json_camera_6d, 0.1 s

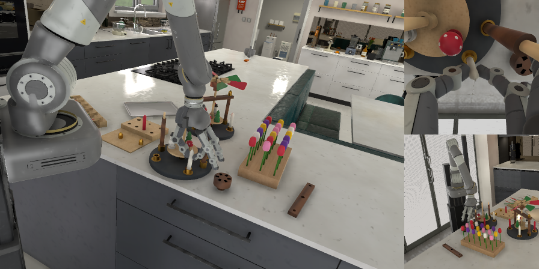R -38 65 970, -6 91 42, 92 21 -32, 7, tips 0 -14 172, 30 99 175, 0 16 176, -30 100 175. Base. Camera 569, 14 -89 -43
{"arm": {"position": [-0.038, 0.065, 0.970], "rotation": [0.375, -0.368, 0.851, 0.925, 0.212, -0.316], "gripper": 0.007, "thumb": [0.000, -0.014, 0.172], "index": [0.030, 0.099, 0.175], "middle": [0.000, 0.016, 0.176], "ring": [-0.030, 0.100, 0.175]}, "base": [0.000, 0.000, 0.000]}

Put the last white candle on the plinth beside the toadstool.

{"arm": {"position": [-0.041, 0.075, 0.972], "rotation": [0.376, -0.362, 0.853, 0.924, 0.219, -0.314], "gripper": 0.000, "thumb": [0.000, 0.009, 0.161], "index": [0.030, 0.099, 0.175], "middle": [0.000, -0.025, 0.153], "ring": [-0.030, 0.099, 0.175]}, "base": [0.000, 0.000, 0.000]}
